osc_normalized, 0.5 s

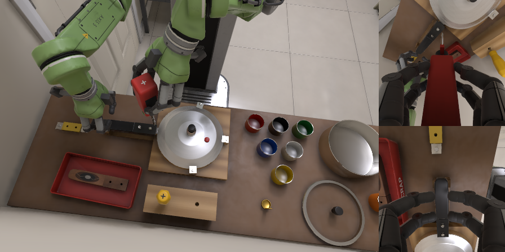R 477 -246 96, 0 1 -100, -100 0 0, 17, tips 18 -17 130, 18 16 131, -18 17 131, -18 -16 130. L 478 -97 248, 31 -38 -87, 78 63 1, 35, tips 18 25 146, 18 -26 146, -18 -26 146, -18 25 146. Base. Camera 716 1 695, -38 0 -93, -12 99 4

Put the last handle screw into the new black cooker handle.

[0.000, 0.000, 0.000, 0.000, 0.000, 0.000, 0.73, 0.000, 0.000, 0.000, 0.000, 0.000, 0.000, 0.000, 0.000, 0.000, 0.000, 0.000, 0.000, -0.012, -0.099, -0.152, -0.009, 0.007, 0.016, 0.67, 0.000, 0.000, 0.000, 0.000, 0.000, 0.000, 0.000, 0.000, 0.000, 0.000, 0.000, 0.000, 0.000, 0.000, 0.000]
